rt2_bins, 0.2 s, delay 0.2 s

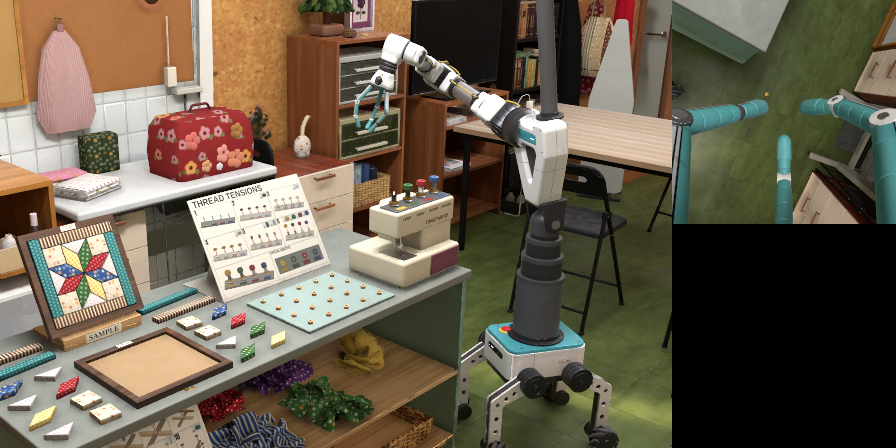R 545 -330 1101, 34 -2 -94, 45 -87 18, 37, tips 0 -25 200, 21 12 199, -21 12 199. Base. Camera 1389 2415 1717, -25 -91 -32, -97 26 1

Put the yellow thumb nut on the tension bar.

0 128 128 128 128 128 128 201 128 128 128 128 128 128 128 128 128 144 84 134
